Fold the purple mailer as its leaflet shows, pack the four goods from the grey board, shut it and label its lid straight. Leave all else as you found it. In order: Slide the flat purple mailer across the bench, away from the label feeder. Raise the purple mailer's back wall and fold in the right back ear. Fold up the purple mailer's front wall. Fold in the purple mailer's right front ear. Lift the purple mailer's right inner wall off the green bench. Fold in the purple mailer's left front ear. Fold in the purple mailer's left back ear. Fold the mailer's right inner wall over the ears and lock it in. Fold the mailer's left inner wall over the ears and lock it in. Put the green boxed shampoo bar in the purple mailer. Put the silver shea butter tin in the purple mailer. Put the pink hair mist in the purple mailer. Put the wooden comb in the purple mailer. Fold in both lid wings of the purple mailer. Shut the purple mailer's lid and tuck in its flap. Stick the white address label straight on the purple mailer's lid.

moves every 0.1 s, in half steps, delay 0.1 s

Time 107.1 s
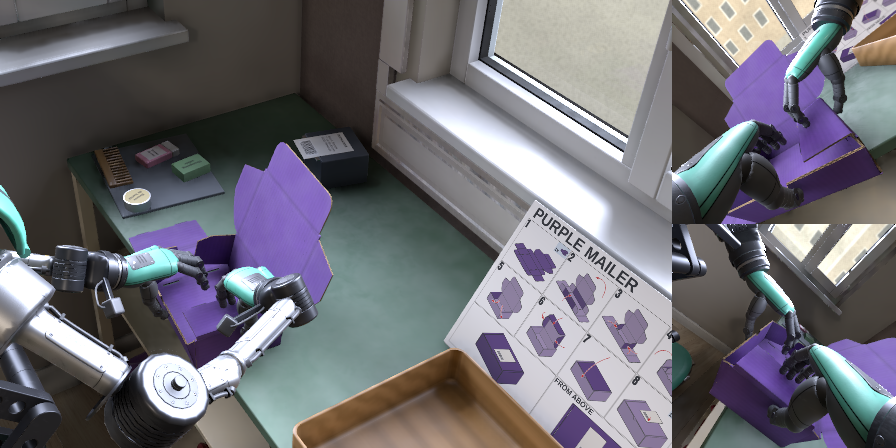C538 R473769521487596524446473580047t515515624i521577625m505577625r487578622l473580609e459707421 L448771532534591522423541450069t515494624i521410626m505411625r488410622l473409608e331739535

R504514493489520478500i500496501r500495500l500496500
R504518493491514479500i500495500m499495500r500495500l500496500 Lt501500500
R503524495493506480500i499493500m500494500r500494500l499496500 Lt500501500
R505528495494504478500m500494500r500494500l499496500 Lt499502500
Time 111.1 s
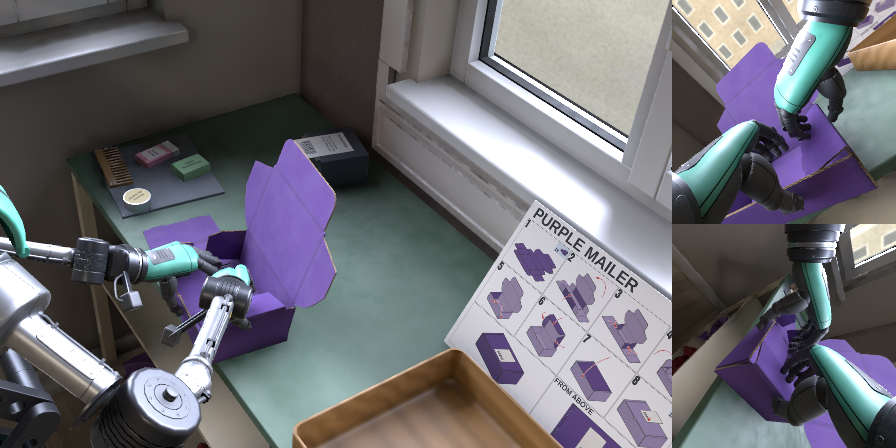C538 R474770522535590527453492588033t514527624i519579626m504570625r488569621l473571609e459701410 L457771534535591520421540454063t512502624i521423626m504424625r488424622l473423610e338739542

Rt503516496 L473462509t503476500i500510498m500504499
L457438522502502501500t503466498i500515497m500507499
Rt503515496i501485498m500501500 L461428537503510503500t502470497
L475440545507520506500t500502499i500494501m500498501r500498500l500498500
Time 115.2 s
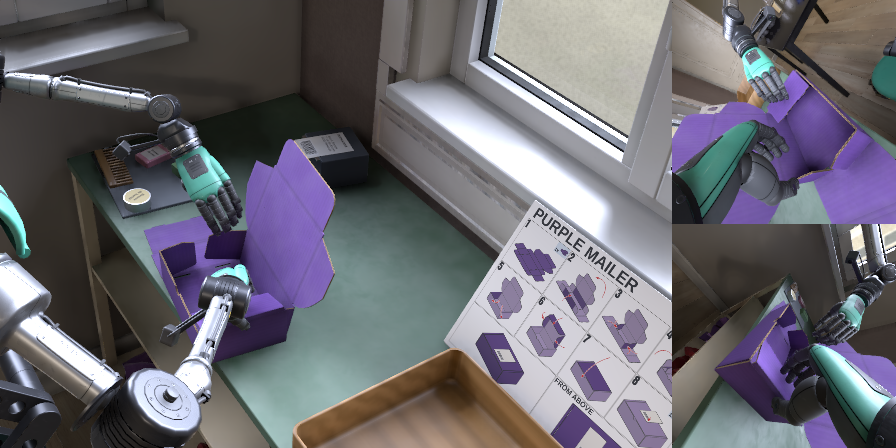C538 R474770522534590527452492588033t514527624i519579626m504570624r488569621l473571609e459701410 L459760573528595513456500590039t515480624i521426625m504426625r488425622l473423610e355700594

Rt502515496i501485498 L500588506t500496500i500505500m500505500r500505500
Rt502514496m500501500 L503578505t500496500i500505500m500505500r500505500l500504500
L500552500i500505500m500505500r500505500l500504500
Rt502513497i501486498 L500522500t500496500i500505500m500505500r500505500l500505500
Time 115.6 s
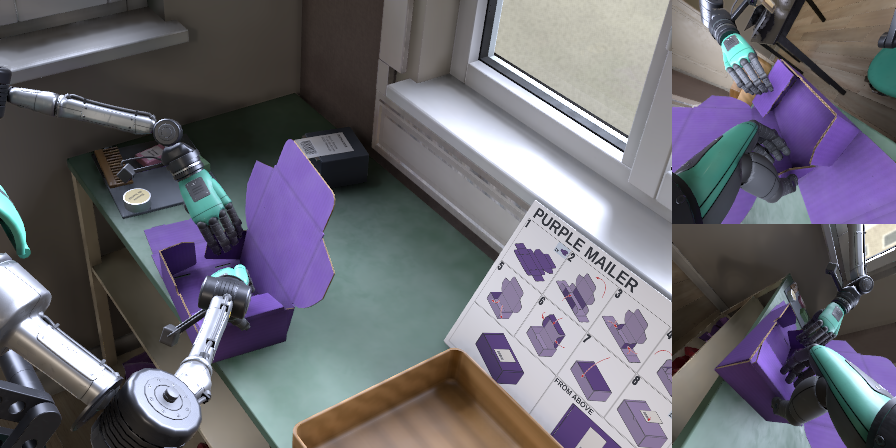C538 R474770522534590527452492588033t514527624i519579626m504570624r488569621l473571609e459701410 L459775574527595513457500590028t515475624i521432625m504432625r488432622l472428610e358705590

Rt502514496i501485498 Lt500496500i500505500m500505500r500505500l500505500
Rt502515496 Lt500496500i500505500m500505500r500505500l500506500
Lt500496500i500505500m500505500r500505500l500506500
Lt500496500i500505500m500505500r500506500l500506500
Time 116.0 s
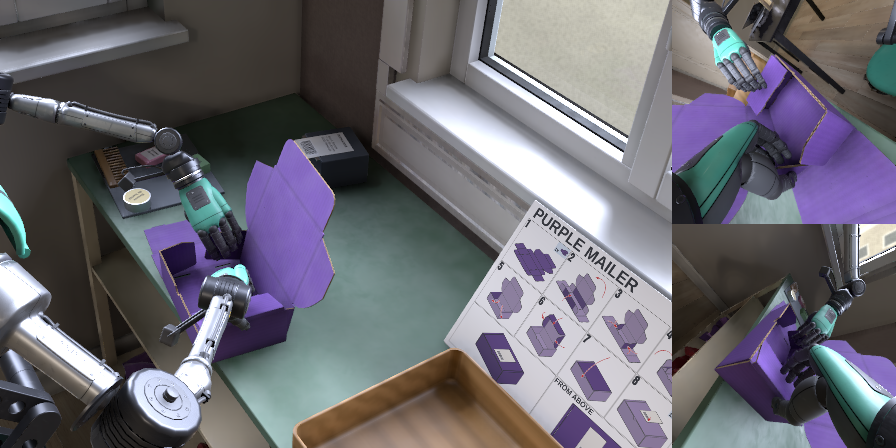C538 R474770522534590527452492588033t514527624i519579626m504571625r488569621l473571609e459702410 L459778574528595513457500590017t515471624i521439625m504439625r488438622l472435610e358706589

Lt500496500i500505500m500505500r500506500l500506500
Lt499496500i500505500m500505500r500506500l500506500
Lt499495500i500505500m500505500r500505500l500506500
Lt500495500i500505500m500505500l500505500
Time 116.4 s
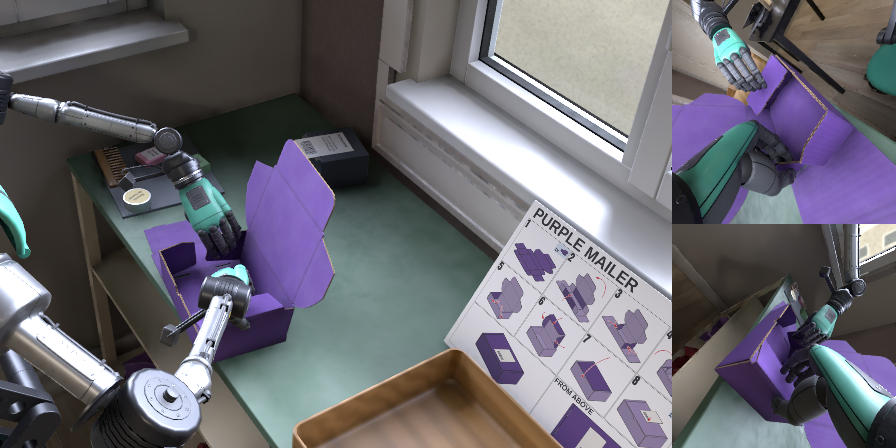C538 R474770522534590527452492588033t514527624i519579626m504571625r488569621l473571609e459702410 L459778574528595513457500590005t515466624i521446626m504446625r488446622l472443610e358706589

L499506498502500494500t500495500m500503500
L495512495505500489500t501492498i500504498m500502499r500505499l501505499
L494518492508500486500t502481492i499510495m501504497
L492522492509500484500t504471486i499515493m501507496r501505498
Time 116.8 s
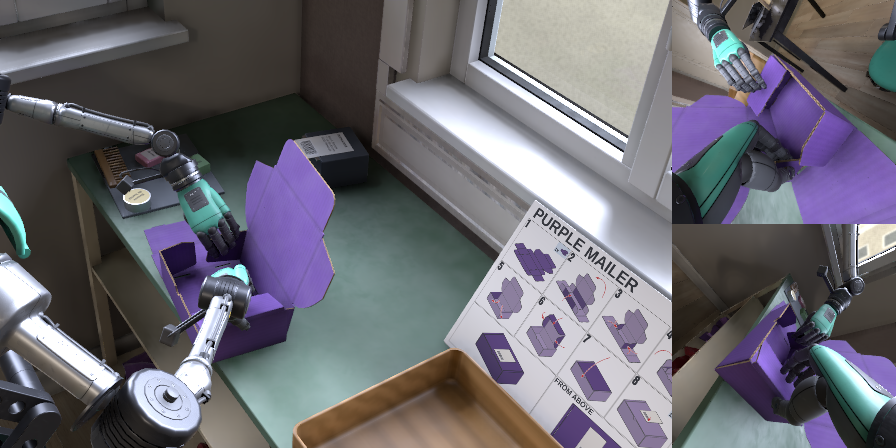C538 R474770522534590527452492588033t514527624i519579626m504571625r488569621l473571609e459702410 L459779574533593516457500590000t515463625i521449626m504449625r487449622l472449609e355707589

L491526494506502487500t505471486i499515493m501507496r501506497
R501508498 L491532495m500507496
R501514498 L489538495i493512494r501504498
R501520498 L489544495
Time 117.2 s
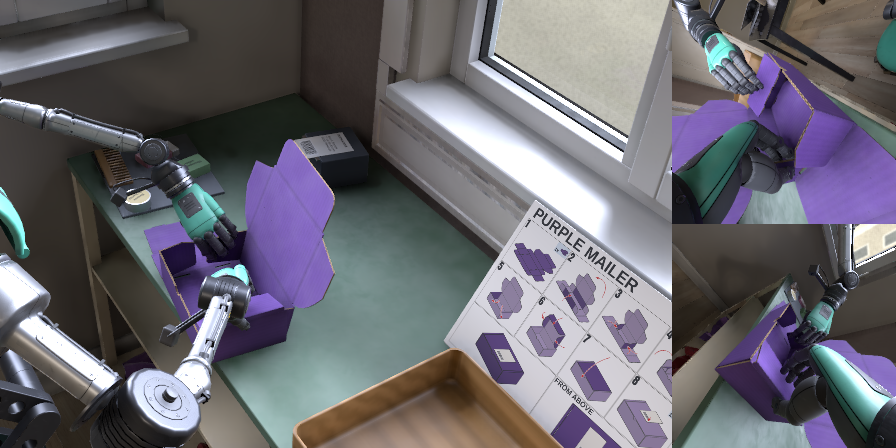C538 R473770522535590527452492588033t514527624i519579626m504571625r488569621l473571609e459702410 L459779573541589519457501590000t515463624i526452624m505451624r487451621l473450609e353708589

R501526498 L490546497t504471486i496513493
R502532499
R502532499
R502532499
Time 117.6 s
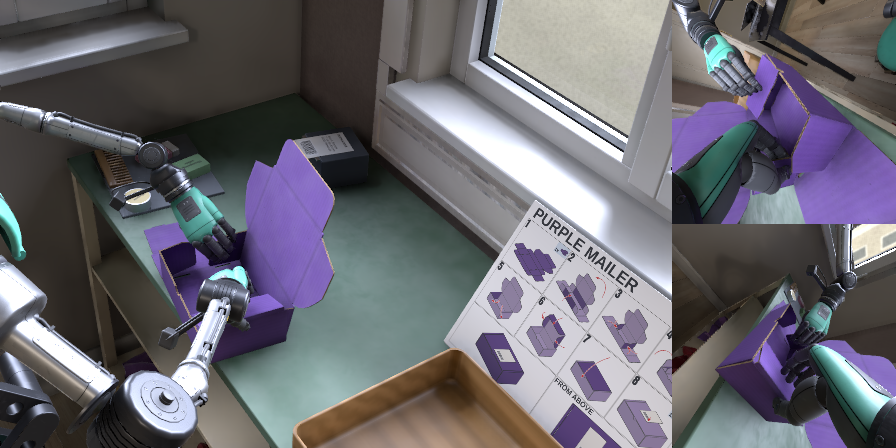C538 R473770522535589528453491588032t512527624i518579626m504571625r488569621l473571609e458702410 L459780572542589519458501591000t512460623i518448625m504449624r487451622l472450609e353709588

Rt504516496i502485498m500499500
hold
hold
hold
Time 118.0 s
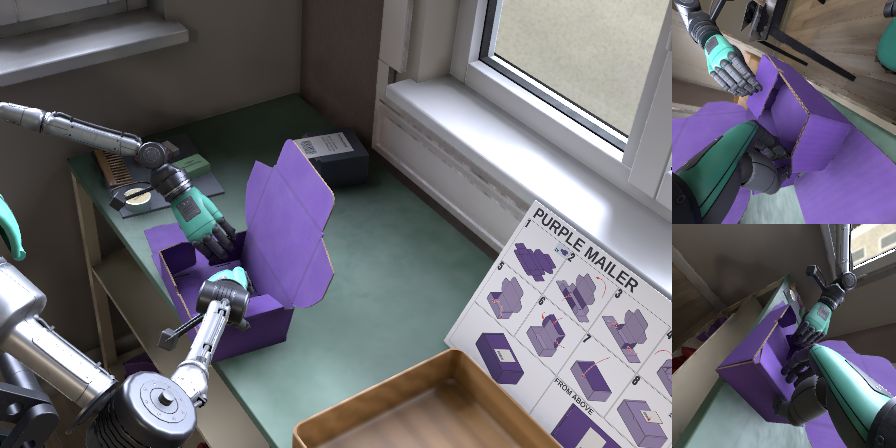C538 R473770522535589529453490587032t512527624i518578625m504570625r488569621l473571609e458702410 L459780572542589519458501591000t512460623i519447625m504449624r487450622l472450609e353709588

R504524499
R504518499
R504512499
R502508499
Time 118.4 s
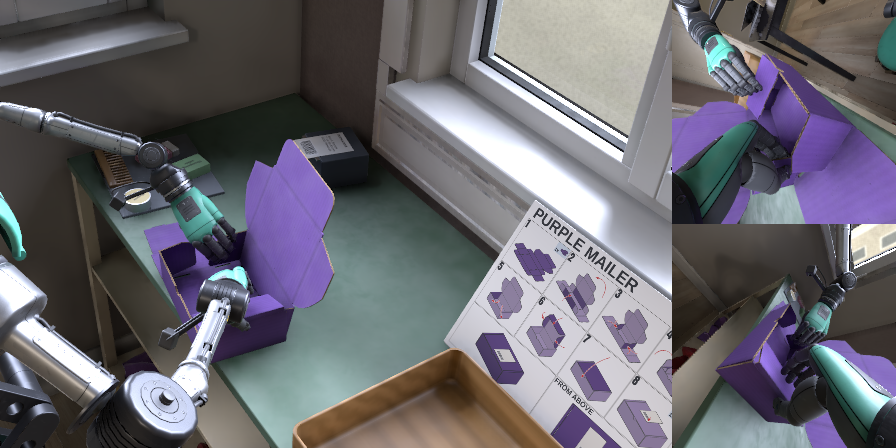C538 R473770522535589528453491588032t512527624i518579625m504570625r488569621l473571609e458702410 L459780572542589519458501591000t512460622i519447625m504449624r487450622l472450609e353709589

R502504501
R502502501t504514496i502486498 L490540506
Rt503512497m500501500
Rt503510498i502489499
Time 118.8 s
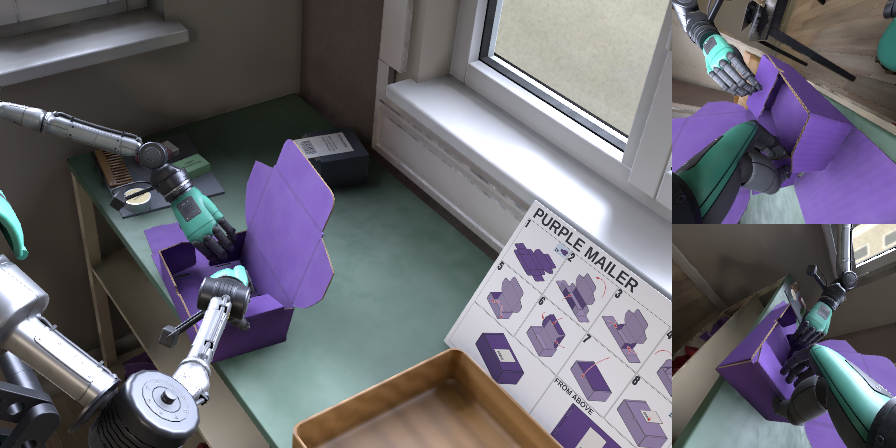C538 R473770521535590527453492588031t514528624i519577626m504570625r488569621l473571609e459702410 L459780572542589518458501591000t512460622i519447625m504449624r487450622l473450609e353709589

Rt502509498i501490499m500502500
Rt502508498i501491499
Rt501506498i501492499
Rt501505499m500501500
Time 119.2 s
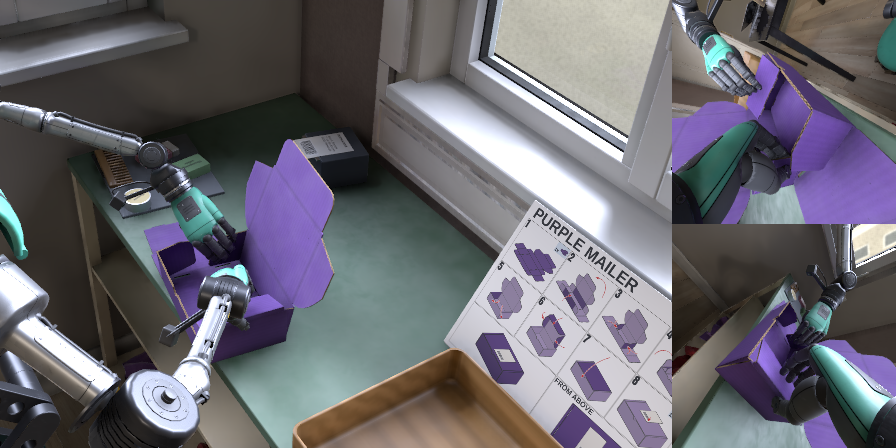C538 R473769522535590527452492588032t514527624i520577626m504572625r488569621l473571609e459702410 L459780572542589518458501591000t512460622i519447625m504449624r487450622l473450609e353709589

hold
Rt502508498i501491499
R500504500505498505500t502510498i501490499m500499500
R502500501514498508500t502506499i500494499l500499500 L503516505499498502500
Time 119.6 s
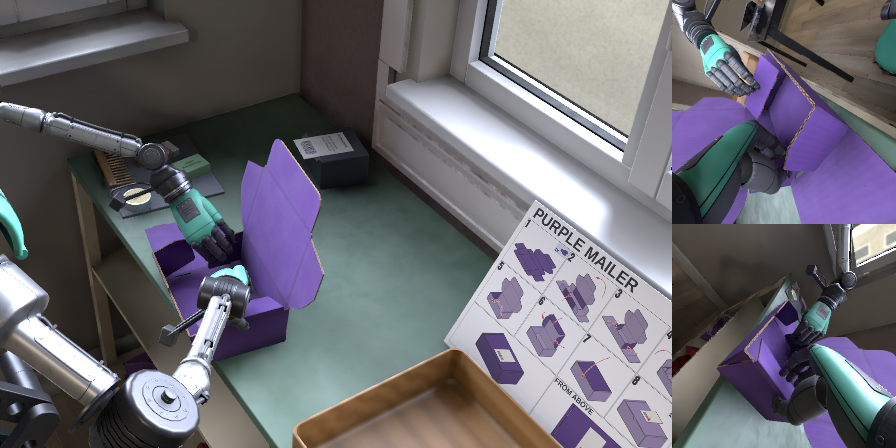C538 R473770522534590527452492588030t514528624i520574625m504573625r488569621l473571609e459702410 L458783572541589518458500591000t513460623i519447625m504449624r488451621l473451609e353709588

R502500499520500510500t501505499i500496499r500499500
R502498499520500510500t500503499i500499499
R504500499514500508500t500502499i500501500m500501500
Rt500501500
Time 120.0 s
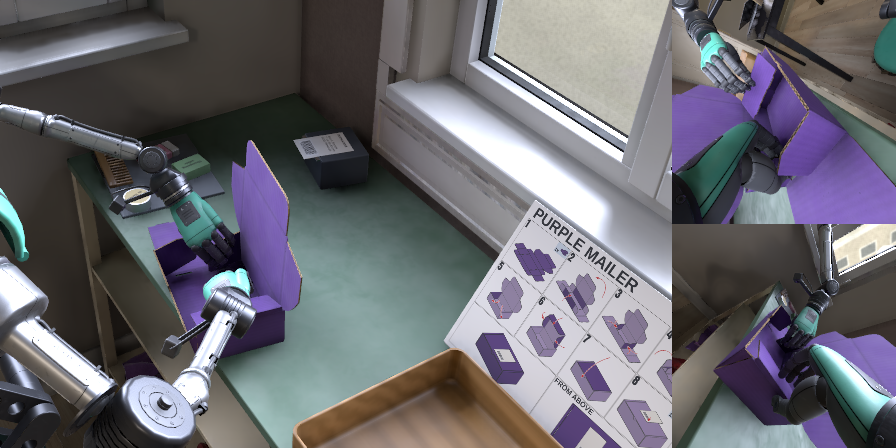C538 R473769521529588538453479586027t515529624i521570625m504571625r488568621l473570609e457701407 L458783572541589519458500591000t513460623i519447625m504449624r488451621l473451609e353709588

Rl500499500
Rt500503500
Rt500503499
R501504504494500498500t499501500
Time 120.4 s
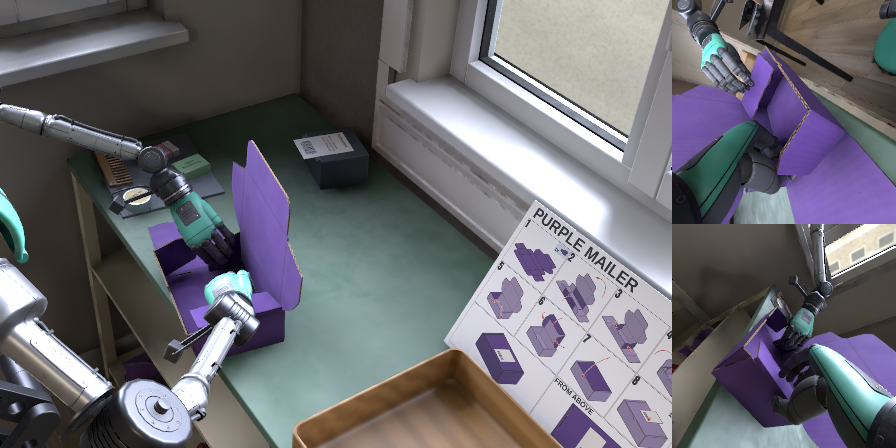C538 R473769521528587540453476585028t515528624i520571625m504572625r488568621l473570609e457702406 L458783572541589519458500591000t513460623i519447625m504449624r488451621l473451609e353709588

R498510508483500493500t499500500
R497514510474500489500t500499500
R499520512472500488500 L497510503
R499522510477502492500t501502500 L497506503
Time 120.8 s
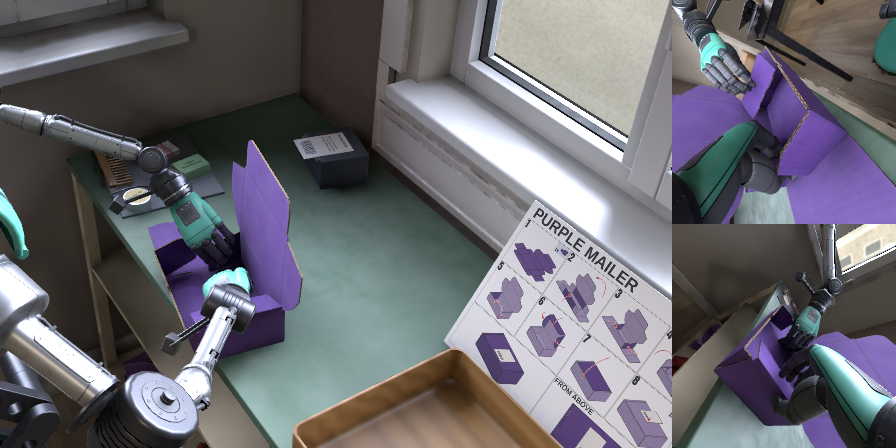C538 R473770522532590530452488587031t515526624i520572625m504572625r488568621l473569609e459701411 L458783572541589519458500591000t513460623i519447625m504449624r488451621l473451609e353709588

R501522504485502496500t501507499i501497500m500499500 L499506504
Rt501510498i501496500
Rt501511498i501496500
Rt501512498i501495500m500499500
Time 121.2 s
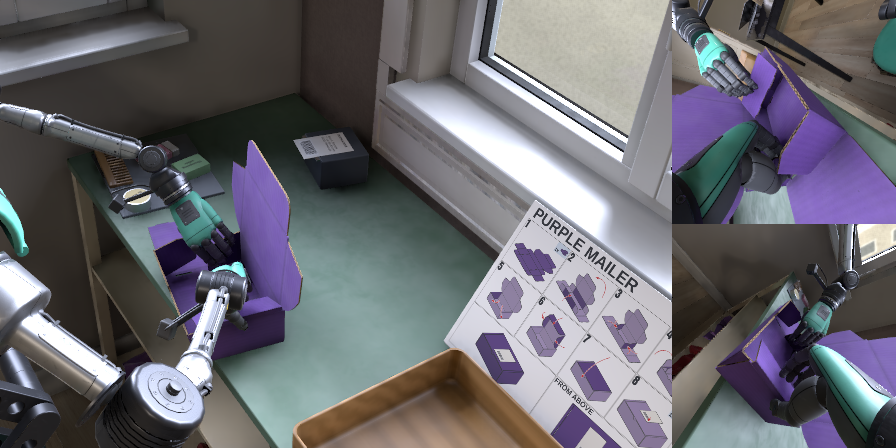C538 R472770523535591524453495588033t515524625i520572625m504572625r488568621l473569609e460702412 L458783572541589519458500591000t513460623i519447625m504449624r488450622l473451609e353709588

Rt501513498i501494500 L501502502500500500500
Rt501514497m500499500
hold
hold
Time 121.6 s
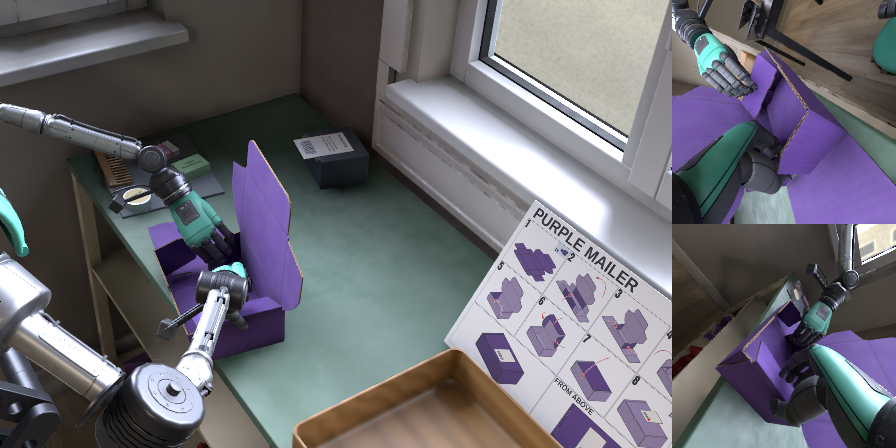C538 R472770523535591524453495588032t515524625i520572625m504571625r488568621l473569609e460702412 L458783572541589519458500591000t513460623i519447625m504449624r488450622l473451609e353709588

R501522502t500509498i501496499m500501500 Lt503481492i501513495m501505498r500503499
R501522504 Lt501494498i500504499m500502499r500501500
Ri501496500 Lt500501500i499500500m500499500r500499500l500499500
Lt500501500i499499500m500499500r500499500l500498500
